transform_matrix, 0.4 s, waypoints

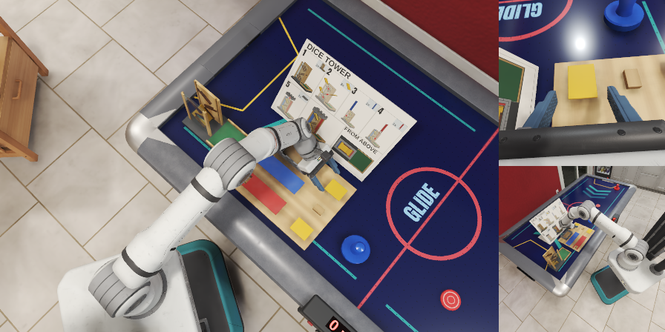R 215 -655 813, -62 -35 -70, -50 87 1, 71. Base. Camera -57 -289 2103, 29 -10 -95, -31 -95 0
matrix: -0.603 -0.497 -0.624 0.215 -0.350 0.868 -0.353 -0.655 0.717 0.005 -0.697 0.813; gripper: 0.071
base: 0.000 0.000 0.000

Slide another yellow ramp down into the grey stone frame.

matrix: -0.601 -0.497 -0.626 0.206 -0.344 0.868 -0.359 -0.660 0.722 -0.001 -0.692 0.784; gripper: 0.061
